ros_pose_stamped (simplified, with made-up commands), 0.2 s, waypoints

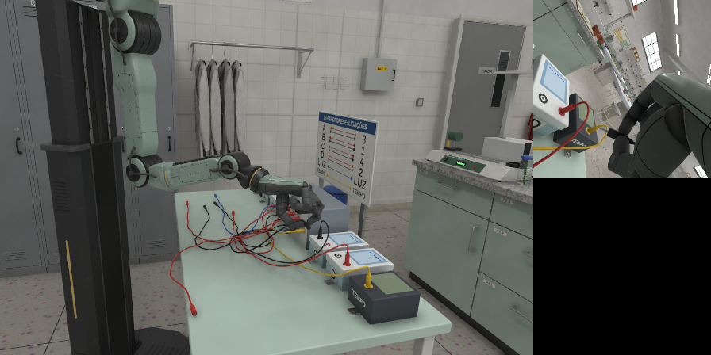R 627 -164 180, 46 -45 -77, 88 13 45, 0, tips 23 43 128, 25 66 131, 8 54 76, -13 51 68. Base. Camera 680 -1023 528, -18 95 -25, 98 20 3
pose: {position: {x: 0.6271, y: -0.1642, z: 0.1796}, orientation: {x: 0.661, y: 0.669, z: 0.003, w: 0.340}}
gripper: {position: 0.0000}
thumb: {thumb_x: 0.0230, thumb_y: 0.0427, thumb_z: 0.1283}
index: {index_x: 0.0246, index_y: 0.0663, index_z: 0.1310}
middle: {middle_x: 0.0085, middle_y: 0.0536, middle_z: 0.0760}
ring: {ring_x: -0.0135, ring_y: 0.0515, ring_z: 0.0677}
base: {forward: 0.0000, left: 0.0000, turn_left: 0.000}

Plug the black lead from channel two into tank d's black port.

pose: {position: {x: 0.6425, y: -0.1517, z: 0.1744}, orientation: {x: 0.589, y: 0.715, z: -0.009, w: 0.376}}
gripper: {position: 0.0004}
thumb: {thumb_x: 0.0248, thumb_y: 0.0575, thumb_z: 0.1211}
index: {index_x: 0.0279, index_y: 0.0514, index_z: 0.1218}
middle: {middle_x: 0.0084, middle_y: 0.0536, middle_z: 0.0759}
ring: {ring_x: -0.0135, ring_y: 0.0515, ring_z: 0.0676}
